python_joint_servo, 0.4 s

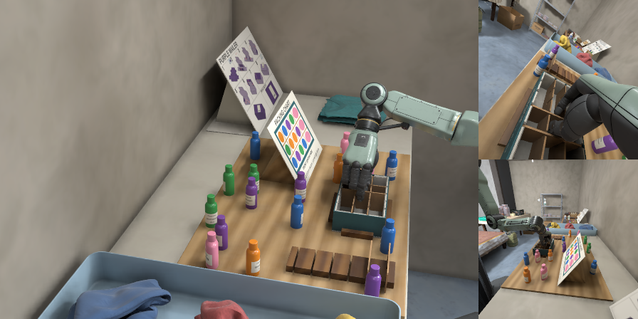R joints 52 12 88 44 -101 -85, 456 -244 68, 6 10 -99, 74 66 11, 5, tips 19 39 148, 21 74 150, 8 52 88, -13 49 79. Torso joints 718. Base. Camera 1314 937 908, -35 -82 -46, -92 39 0
arm.servo_j([0.906, 0.203, 1.534, 0.770, -1.764, -1.479])
arm.gripper.move(0.005)
arm.move_thumb(0.019, 0.039, 0.148)
arm.move_index(0.021, 0.074, 0.150)
arm.move_middle(0.008, 0.052, 0.088)
arm.move_ring(-0.013, 0.049, 0.079)
torso.move(0.718)
base.move(0.000, 0.000, 0.000)

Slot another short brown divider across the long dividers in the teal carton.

arm.servo_j([0.898, 0.204, 1.610, 0.782, -1.814, -1.418])
arm.gripper.move(0.004)
arm.move_index(0.021, 0.073, 0.150)
arm.move_middle(0.008, 0.052, 0.089)
